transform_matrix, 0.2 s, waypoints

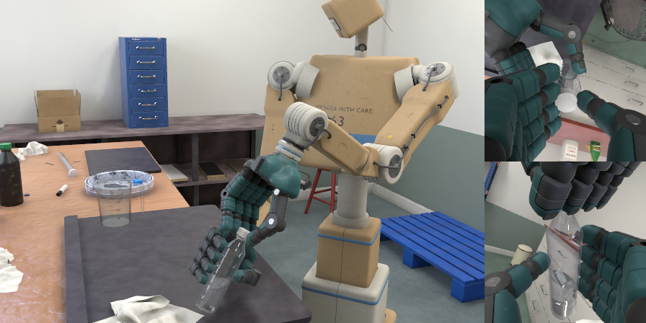R 727 -110 159, 91 35 22, 23 -87 44, 40, tips 0 -35 180, 43 30 183, 14 30 183, -14 30 183, -43 30 183. L 698 -73 247, 35 -35 -87, 44 88 -18, 20, tips 0 29 180, 43 -17 184, 14 -17 184, -14 -18 184, -43 -17 184. Camera 1628 357 660, -87 -42 -25, -43 90 1
right matrix: -0.350 0.231 0.908 0.727 0.346 -0.869 0.354 -0.110 0.871 0.438 0.224 0.159; gripper: 0.040; thumb: 0.000 -0.035 0.180; index: 0.043 0.030 0.183; middle: 0.014 0.030 0.183; ring: -0.014 0.030 0.183; little: -0.043 0.030 0.183
left matrix: -0.825 0.443 0.352 0.698 0.321 0.879 -0.352 -0.073 -0.465 -0.177 -0.867 0.247; gripper: 0.020; thumb: 0.000 0.029 0.180; index: 0.043 -0.017 0.184; middle: 0.014 -0.017 0.184; ring: -0.014 -0.018 0.184; little: -0.043 -0.017 0.184

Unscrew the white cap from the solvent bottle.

right matrix: -0.350 0.227 0.909 0.728 0.354 -0.866 0.353 -0.110 0.867 0.445 0.222 0.159; gripper: 0.025; thumb: 0.000 -0.022 0.177; index: 0.043 0.024 0.181; middle: 0.014 0.024 0.181; ring: -0.014 0.024 0.181; little: -0.043 0.024 0.181
left matrix: -0.926 0.132 0.353 0.699 0.003 0.939 -0.345 -0.074 -0.377 -0.318 -0.870 0.248; gripper: 0.006; thumb: 0.000 0.012 0.174; index: 0.043 -0.009 0.180; middle: 0.014 -0.008 0.180; ring: -0.014 -0.008 0.180; little: -0.043 -0.009 0.180
